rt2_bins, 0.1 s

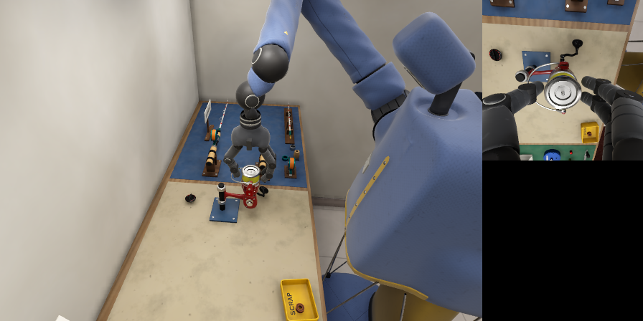R 494 29 182, -3 0 -100, -98 -17 3, 65, tips 0 -45 176, 15 43 178, -15 43 178. Camera 327 718 781, 22 -76 -61, -96 -28 0

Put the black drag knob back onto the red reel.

0 128 128 133 128 128 128 144 128 128 128 128 128 128 128 128 128
